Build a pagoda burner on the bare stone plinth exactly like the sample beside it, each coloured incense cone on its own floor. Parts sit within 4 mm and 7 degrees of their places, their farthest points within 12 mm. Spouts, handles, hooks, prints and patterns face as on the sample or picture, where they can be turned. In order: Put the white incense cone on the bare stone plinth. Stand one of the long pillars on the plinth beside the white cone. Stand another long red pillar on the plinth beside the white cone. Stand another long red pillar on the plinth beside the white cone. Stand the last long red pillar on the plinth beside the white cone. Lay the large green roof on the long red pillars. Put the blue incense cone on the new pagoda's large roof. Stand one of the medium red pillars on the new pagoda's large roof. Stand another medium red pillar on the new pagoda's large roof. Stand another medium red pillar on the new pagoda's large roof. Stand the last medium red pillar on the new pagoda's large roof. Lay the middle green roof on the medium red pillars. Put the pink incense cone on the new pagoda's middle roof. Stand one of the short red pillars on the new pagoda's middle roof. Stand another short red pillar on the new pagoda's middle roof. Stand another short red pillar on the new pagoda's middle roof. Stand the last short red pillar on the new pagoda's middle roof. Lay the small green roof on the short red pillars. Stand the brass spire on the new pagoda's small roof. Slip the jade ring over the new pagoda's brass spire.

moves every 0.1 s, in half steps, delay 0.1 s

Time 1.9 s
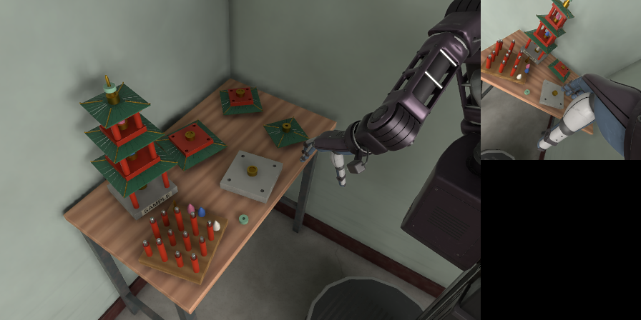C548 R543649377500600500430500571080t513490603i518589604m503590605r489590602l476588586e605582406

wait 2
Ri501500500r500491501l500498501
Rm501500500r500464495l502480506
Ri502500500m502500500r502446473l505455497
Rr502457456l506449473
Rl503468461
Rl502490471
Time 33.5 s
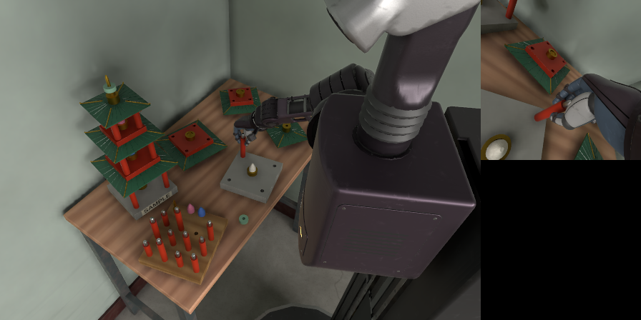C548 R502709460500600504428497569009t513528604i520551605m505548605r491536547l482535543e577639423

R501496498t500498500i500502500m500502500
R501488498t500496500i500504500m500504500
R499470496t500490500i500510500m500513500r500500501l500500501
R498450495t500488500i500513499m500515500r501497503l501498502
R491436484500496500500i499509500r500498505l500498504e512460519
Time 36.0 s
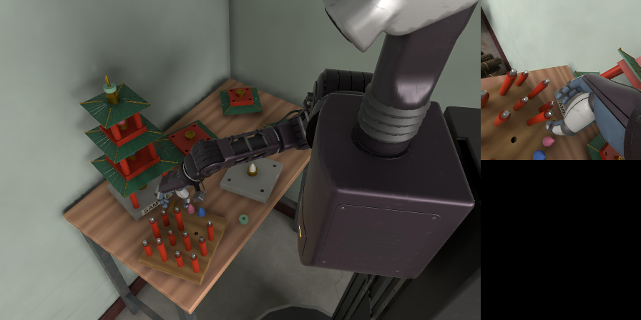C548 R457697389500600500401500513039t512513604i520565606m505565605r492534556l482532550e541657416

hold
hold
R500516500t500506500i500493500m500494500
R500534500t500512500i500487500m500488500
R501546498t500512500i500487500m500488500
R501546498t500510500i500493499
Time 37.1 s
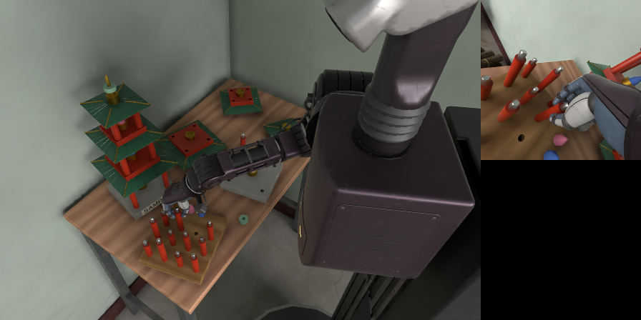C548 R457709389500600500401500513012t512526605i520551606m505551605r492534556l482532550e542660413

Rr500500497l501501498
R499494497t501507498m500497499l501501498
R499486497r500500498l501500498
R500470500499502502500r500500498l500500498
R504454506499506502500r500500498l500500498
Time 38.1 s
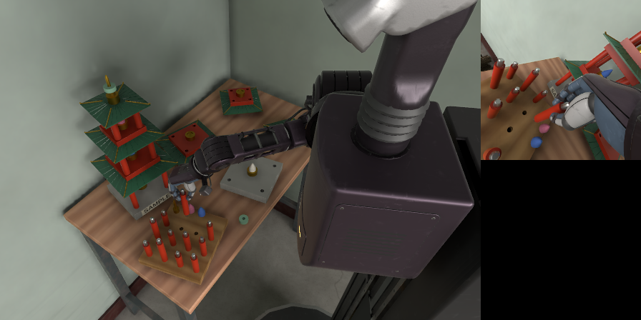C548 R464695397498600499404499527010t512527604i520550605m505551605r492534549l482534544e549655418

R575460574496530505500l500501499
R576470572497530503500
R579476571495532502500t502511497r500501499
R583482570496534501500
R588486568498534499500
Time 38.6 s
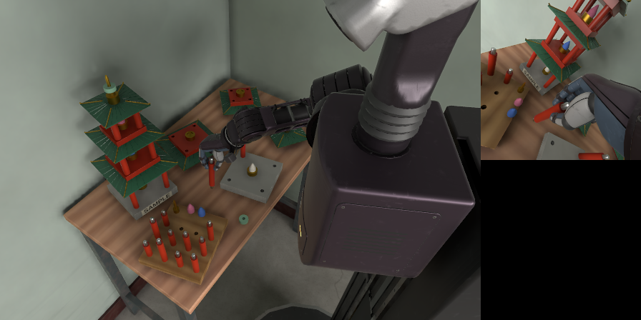C548 R482686415494600496414497551010t512527604i520550605m506550605r492535547l482535543e570641425

R593496567501538496500
R595504568503540497500
R595512566504540495500e571500434
R597518567505542493500e561512426
R594526564506542494500e544528418
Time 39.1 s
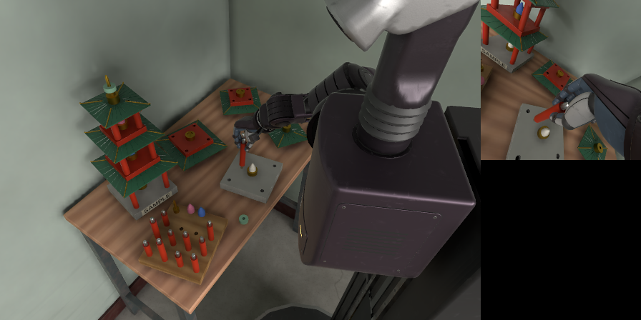C548 R504685432494600497434498575010t513527604i520550605m506550605r492535547l482535543e590635416

R591536560506542494500e531534420
R578546549505538493500e516534433
R564556542504534495500e503532450
R539556527503526497500e493530466
R519552511503518499500
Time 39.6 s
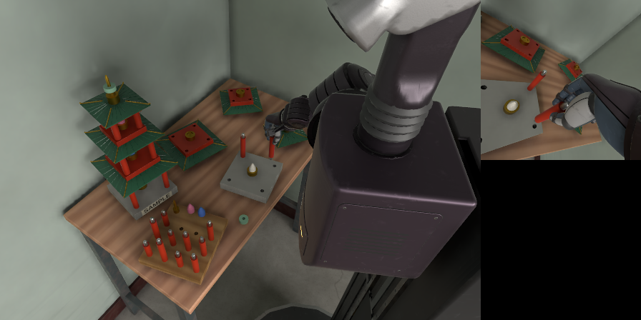C548 R525694446498600502462498592010t513527604i520550605m506550605r492535547l482535543e597641399

R504534501
R499520497
hold
hold
hold
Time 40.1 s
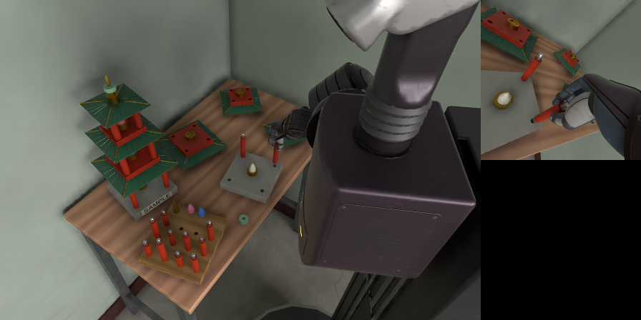C548 R527702448499600503469497595010t513527604i520550605m506550605r492535547l482535543e595646395

hold
hold
R496498499
hold
R496498499
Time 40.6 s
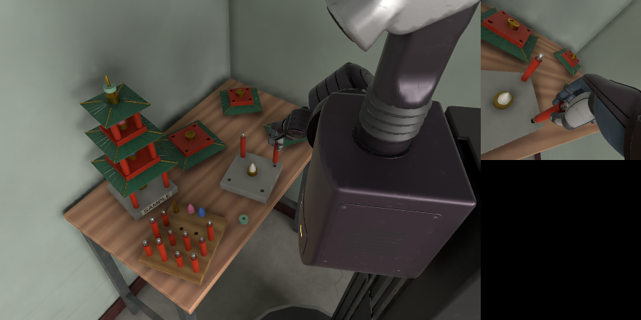C548 R527702448499600503469497595010t513527604i520550605m506550605r492535547l482535543e595646395

hold
hold
R496502499498500499500
R496506499
R498510499498500499500
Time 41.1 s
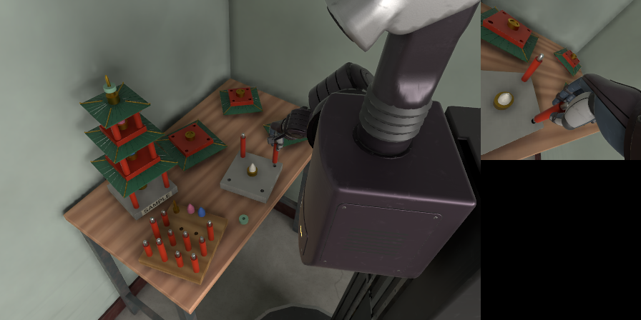C548 R527703448499600502469498595010t513527604i520550605m506550605r492535547l482535543e595646395

R499512497
R499510497i498492497r499501500
hold
hold
hold
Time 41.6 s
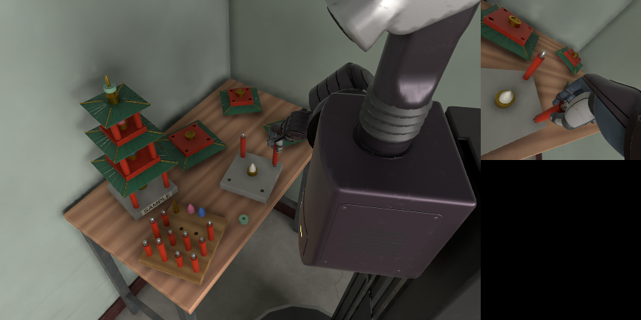C548 R527705448499600502469498595010t513527604i520550605m506550605r491536547l482535543e594647395

R498510499t502514495i499491497m499495498
R498520499t502515495m499494498
R499526497
R499526497i498490497
R498520499
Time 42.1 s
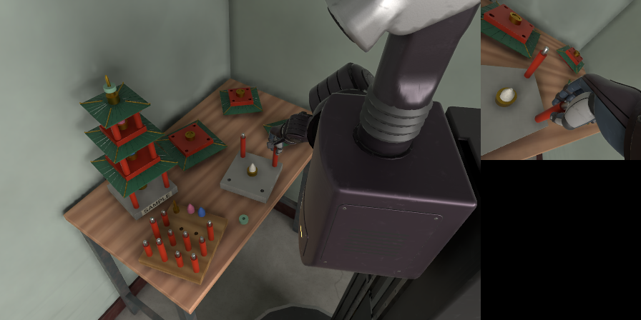C548 R527708448499600502469498595009t513528604i521549605m505550605r491536547l482535543e593648395

hold
Rt502513496i498492497m501495498
Rt502511496i498493497m501496498
Rt502510497
R499506497t501505499i499497499m500498500
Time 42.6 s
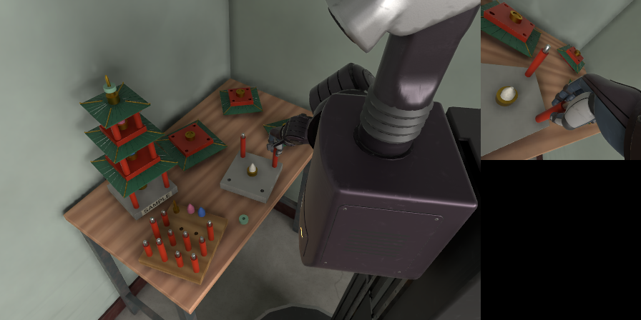C548 R527709448499600502469498595009t513528604i521548605m505550605r491536547l482535543e593649394

R499502497t500501500i500500501m499500500
R499496497t500499500i500502500m499502500
R499490497t500496500i500504500m500504500
R499476497t500490500i501512499m500511500r500500501l500500501
R498458499t500486500i501517499m500514500r500500503l501498502
R489446494500496500500t500491500i499512500m500510500r500499504l500498504
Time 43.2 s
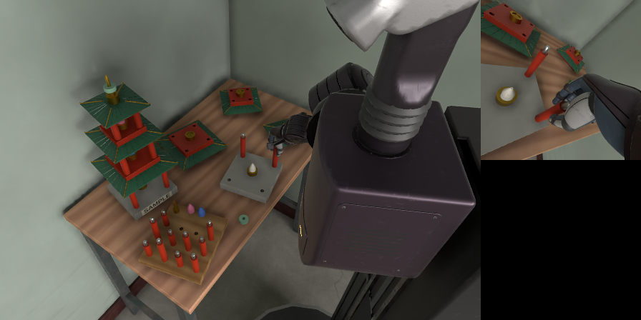C548 R527707448499600502469498595019t512523604i521554605m505555605r491536547l482535543e594648394

R473440486500490500500i498505500r500498506l500499503e508474531
R451448472500480500500m501501500l500500502
R426470458500472500500l501500504
R409492446498468499500r500500502
R397504437498464499500l501499502
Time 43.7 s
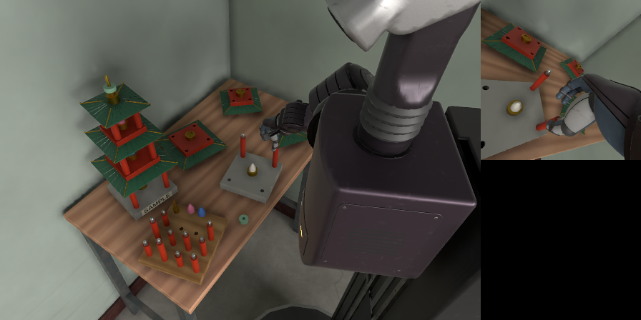C548 R519696444499600502458498591039t512514604i520566605m505565605r491534554l482533547e594644400

R397510433498462499500l500500501
R396514429500460500500
R399516425500462500500
R402516424500462500500e427530525
R405512421498462499500
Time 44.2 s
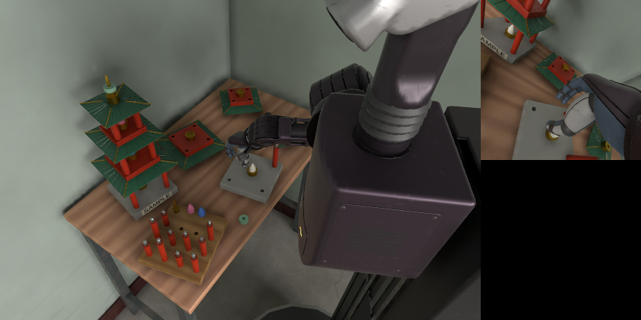C548 R495698427499600501432499574039t512514604i520566605m506565605r491534555l482533550e579652407

R408506418498462499500
R408498414498462499500
R409490416498462499500
R408482418497462501500
R408476420497460501500
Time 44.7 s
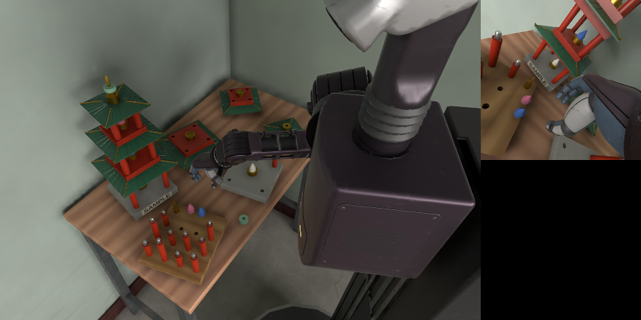C548 R473699408500600501413500549039t512514604i520566605m506565605r491534555l482533550e560660410

R407474422498462499500
R408472424500462500500
R411478428500464500500
R420488433497468501500
R436502447497474501500
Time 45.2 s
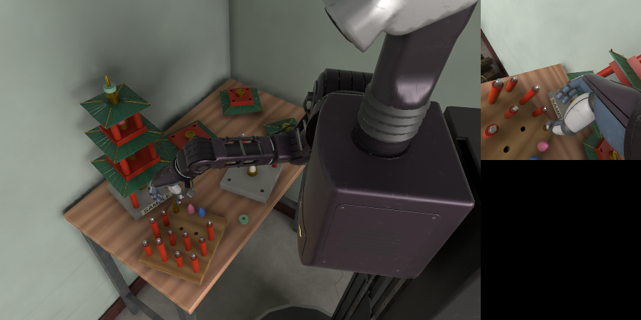C548 R451693389501600500402500519039t512514604i520566605m506565605r491534555l482533550e536663408

R461518467499482502500
R483526483500490500500
R496522492
R501512498
hold
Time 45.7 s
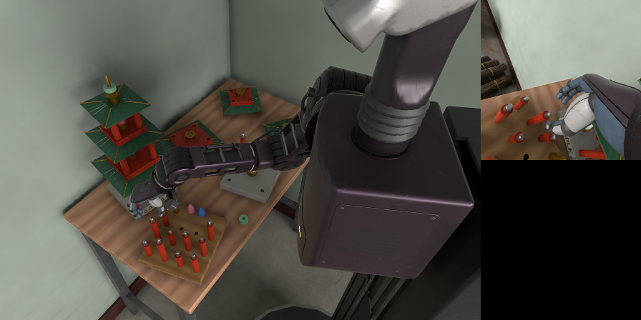C548 R442697382501600500400501505039t512514604i520566605m506565605r491534555l482533550e527664404

hold
R501500498
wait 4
R503500497
hold
hold
hold
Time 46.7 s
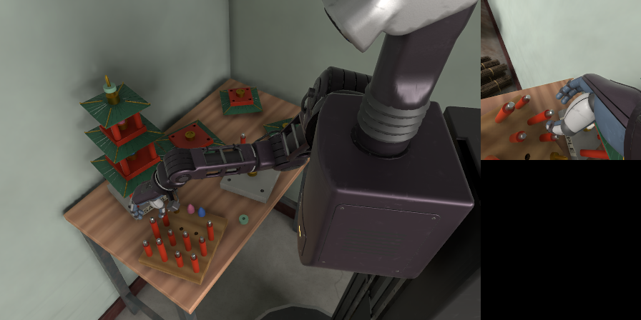C548 R442697382501600499400501505039t512514604i520566605m506565605r491534555l482533550e528664404

R501516498t500506500i500494500m500495500
R501534498501498503500t500512500i500488500m500488500
R501546498i500488500
R501546498t500508500i500492500m500492500
R501540498t501504499i500498499m500498499
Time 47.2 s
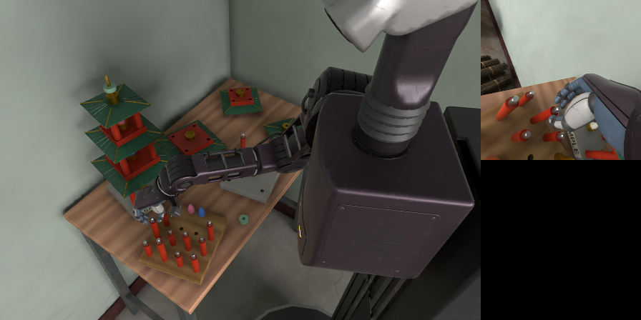C548 R442704382500600500400500504017t512524604i520554605m506554605r491534555l482533550e529664403

R501528498t500502500i500497500m500496500
R499514497i500499500m500499500
Rt500504499i500497500m500498500r500500499l500500499
Rt501509497i499496498m500497498r500500497l501500498
R501498498t501507498i499497499m500498499
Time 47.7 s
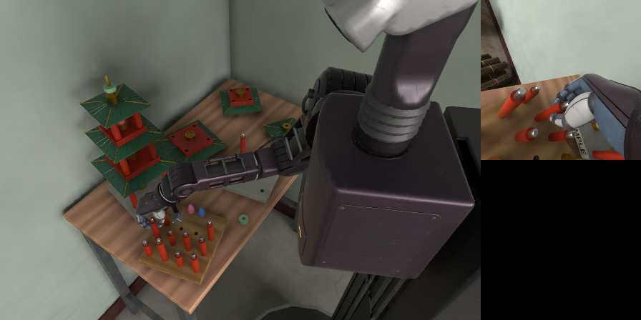C548 R442709382500600500400500504012t512527604i520552605m506552605r491534555l482533550e530665402

R501494498t501507498i499496499m499496499l501500498
R501486498r500500498l501500498
R503470499500502500500r500500498
R508454503500504500500i500495499r500500498l500500498
R529444515499510502500t501508498r500500498l500500498
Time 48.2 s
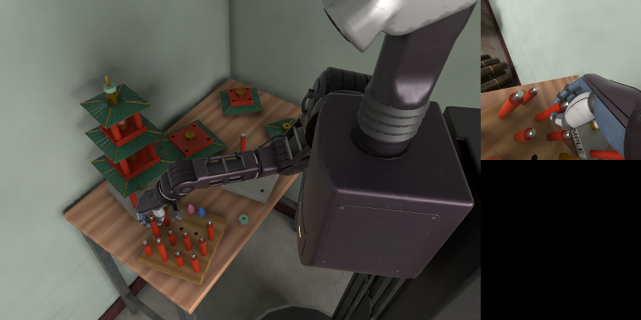C548 R442705382500600500400500505010t513528604i520552605m505550605r492534551l483533546e530665402

R553442530499514504500r500500498
R575446546497518508500t501509497i499494498m500496498r500501498l500501498
R588452555495518509500t501510497r500501498
R594460564495520509500
R593468572495520509500i498493498m500495498r500501499l500501499
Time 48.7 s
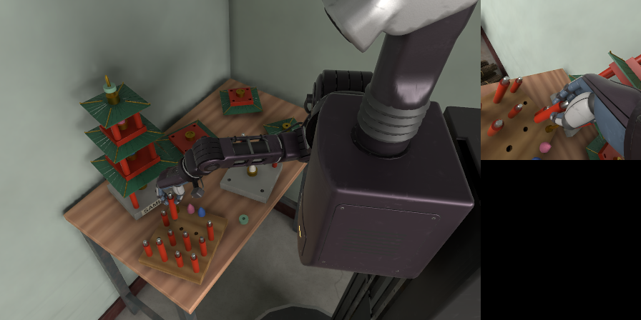C548 R457693392494600497402495518009t513528604i520551605m505550605r492535548l482534544e543662409

R586478580496522505500r500501499
R577488587497522501500
R565498596501526498500e573448526
R557508601502526494500
R553516600505528491500
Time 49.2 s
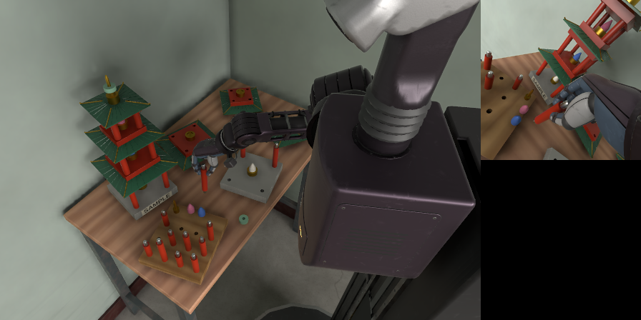C548 R476689413491600496407493537009t513528604i520551605m505550604r492536547l482535543e567650418

R555520594506528489500
R553530577507524492500
R549540558505520493500t500511497m500497499r500501499
R532544530503516497500
R515544512503512499500
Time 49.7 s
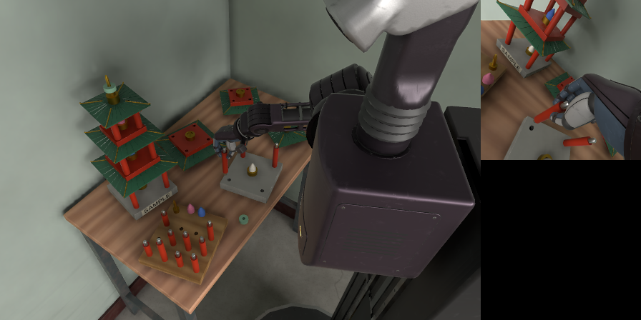C548 R489696433497600501416497554010t512528604i520551605m505550605r492536547l482535543e577645418

R502532501
R498518499
hold
hold
hold
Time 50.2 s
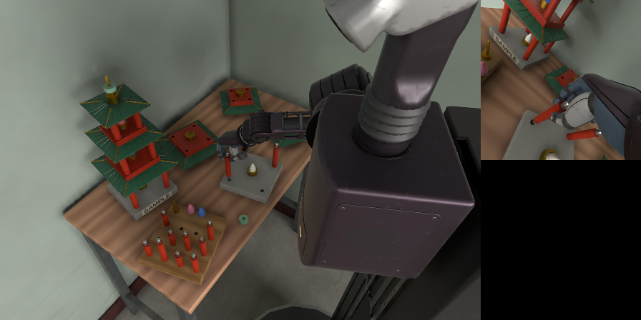C548 R490702434497600502418496557009t512528604i520551606m505550605r492536547l482535543e577648414

hold
hold
hold
hold
hold
R499502496
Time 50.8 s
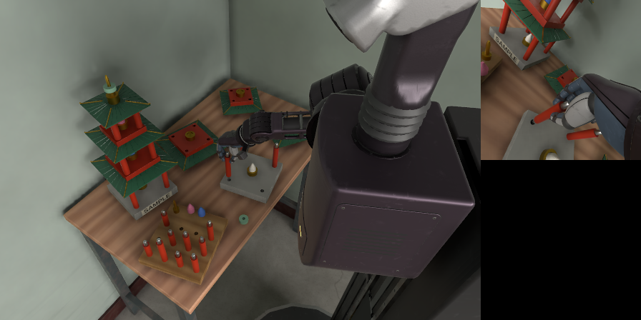C548 R490702434497600502418496557009t512528604i520551606m505550605r492536547l482535543e577648414

R501508496501500503500
R501512496
R501514496
R499510497
hold
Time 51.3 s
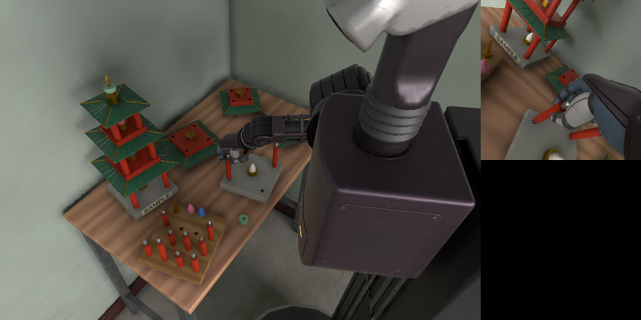C548 R490705433496600502418495557009t512528604i520551605m505550605r492536547l482535543e578649412

hold
hold
R501512498t502512496i499491497m500495498
R501522498t502513496
R501526498
R500526500m500494498
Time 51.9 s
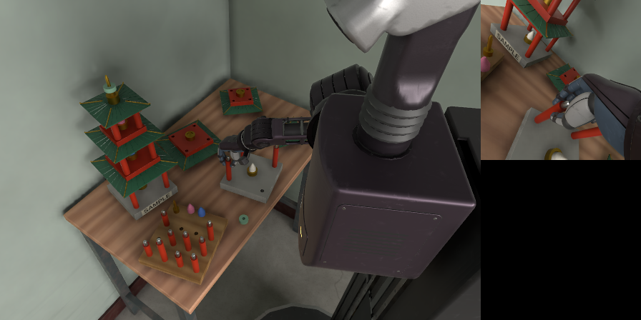C548 R490707433495600502418495557009t512528604i520550605m505550605r492536547l482535543e577650412

R500520500
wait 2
R499506497t501509497i498494498m500497499
R499502497t500503499i499498499m500499499
R499496497t500499500i500501500m500501500
R501488498t500497500i501503500m500503500
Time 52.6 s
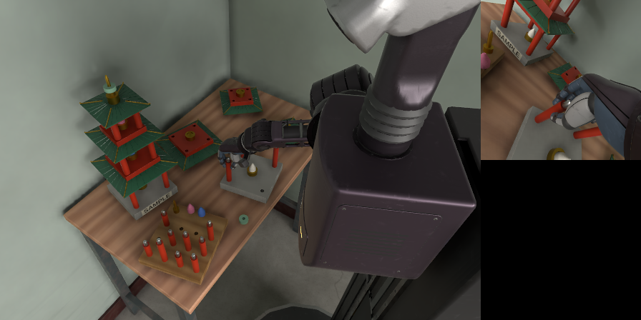C548 R491709434495600503418495557009t512528604i520551605m505550605r492536547l482535543e577651411

R499470497t500495500i500505500m500505500
R497452497500498500500t501486500i500514500m500515500r500498503l500500502
R490440488501494498500t501488500i500512500m500513500r500499503l500499503
R480438474499486497500i500508500m501508500r500498506l501498505e495470537
R463450450499480497500r500500504l500499503e479482535
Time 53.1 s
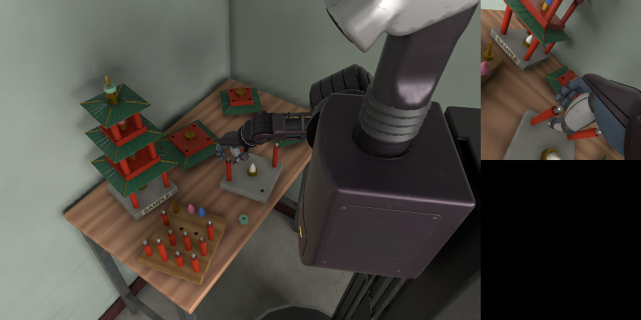C548 R490701433496600502417495556034t512516604i520563606m505563605r492535549l482534544e578648414

R449468429499474497500i499500500r500500502l500500503e463498527
R438486412501470498500r500500502l500500501e448518515
R433496403501466498500l501499502
R434504400499466497500l500500501
R436506400498466499500r500500502l500500501
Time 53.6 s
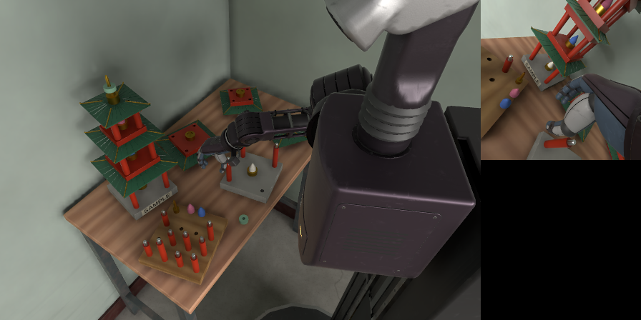C548 R478694416497600502407497536039t512513604i520565605m506565605r492534554l482533549e568649419

R437506397498466499500l500500501
R439504397498466499500
R439496397499466497500
R439490397499466497500
R440484400499466497500
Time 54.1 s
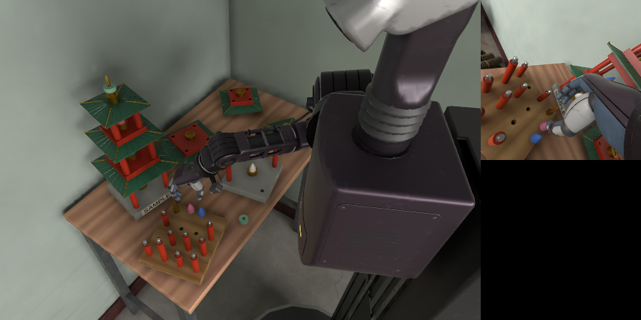C548 R464694391499600501400499509039t512513604i520565605m506565605r492534556l482533550e550658415

R442486402499468497500
R447494411498470499500
R456504422498474499500
R470518449498480499500
R484528473500488500500
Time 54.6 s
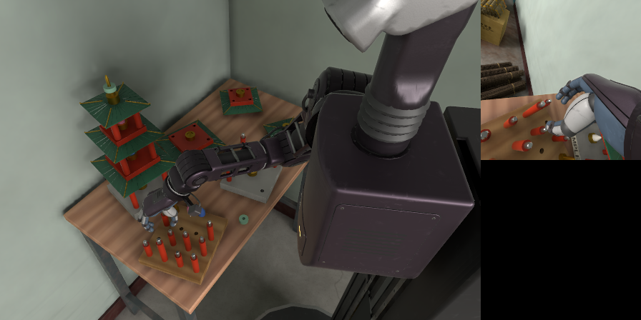C548 R451693369501600500402501483039t512513604i520565605m506565605r492534556l482533550e530663406

R497526490500494500500
R501516496
R501506498
hold
hold
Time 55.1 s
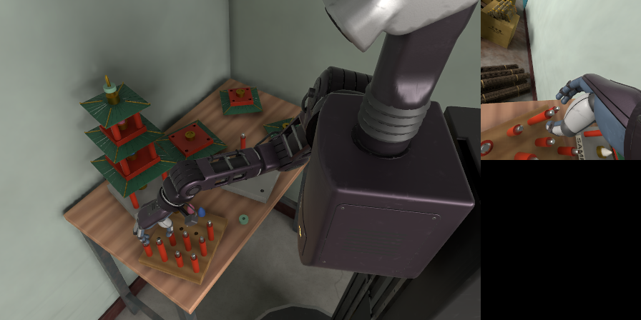C548 R449697366501600500403501477039t512513604i520565605m506565605r492534556l482533550e528664404

R501500498
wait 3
R501500498
hold
hold
R503516499t500512501i500488500m500489501
R503534499501500503500
R503546499t500512500i500487500m500488500
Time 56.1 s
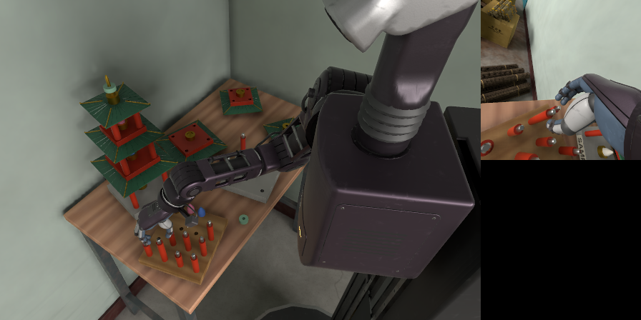C548 R449699366501600500403501477028t512518605i520559606m506560606r492534556l482533550e529664404

R501546498t500505499
R500538500i500498499m500498499
R500528500t501506498i500497498m500497498r500500499l500500499
Rt501511497i499496498m499495498r500500497l501500498
R501506498t501512497i499495499m499495498
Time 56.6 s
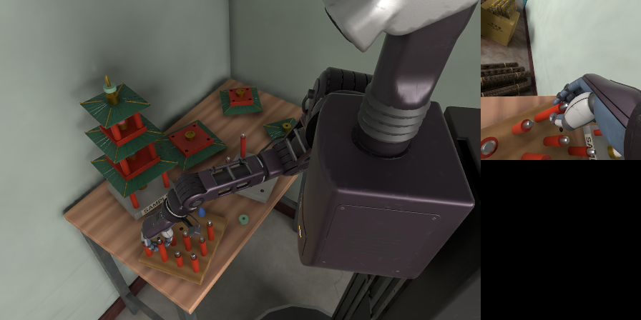C548 R449708366500600500403500477011t513527604i520551605m506551605r492534555l482533550e531665402

R501502498l501500498
Rr500500498l501500498
R501496498t500509497m500495498r500500498
R501488498r500500498l500500498
R501466498500502500500
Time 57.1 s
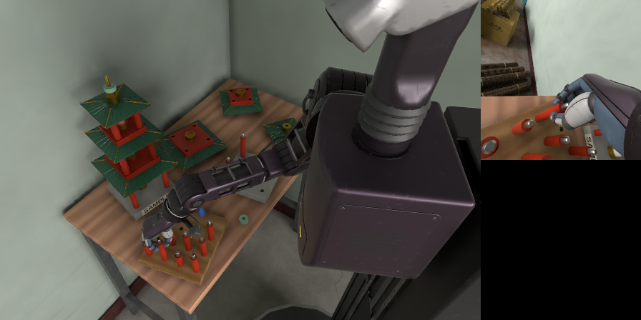C548 R449708366500600500403500477010t513528604i520550605m505551605r492534551l483533547e531665402

R500442500499506502500r499500498l500500498
R507416509497514503500
R516402521496522505500r500500498l500501498
R534404542492526510500
R552420561491526512500
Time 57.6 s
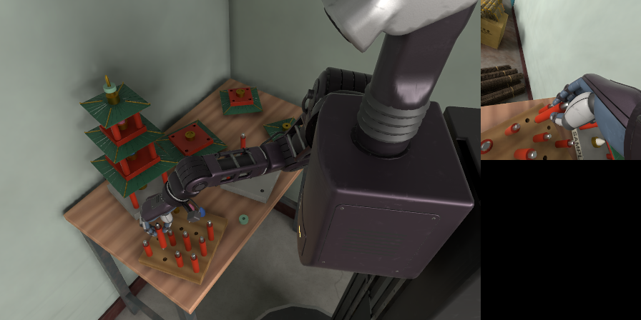C548 R451691369497600498401497488010t513528604i520550605m505551605r492534549l482533544e532664404

R566448577489524513500r500501499l500501499
R570472583489522513500
R574492584490522511500
R575504582490522509500
R578510579492526505500r499501499l500501500
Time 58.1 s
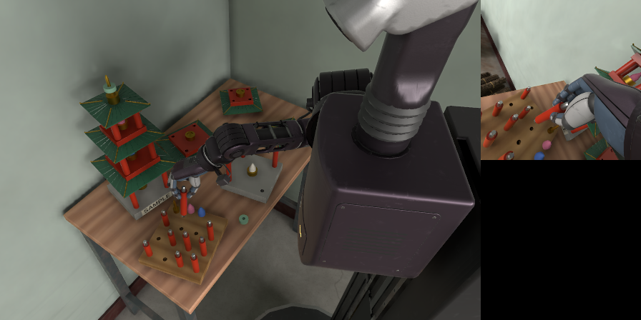C548 R466682388485598490401486508010t513528604i520550605m505551605r492535548l482534543e554656416

R581514576496528501500
R587516572500530494500
R593518567502534490500
R600520564505538487500
R604520561508538484500
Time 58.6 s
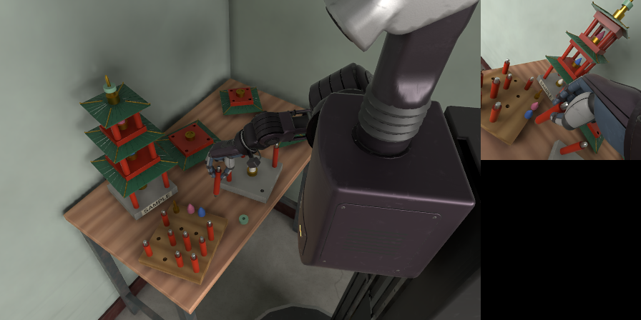C548 R487686407485598491406489533010t513528604i520550605m505551605r491536547l482535543e580645416

R603524556509538482500
R600530553509538482500
R590542545507536486500
R576552536506532489500
R548554521504524495500
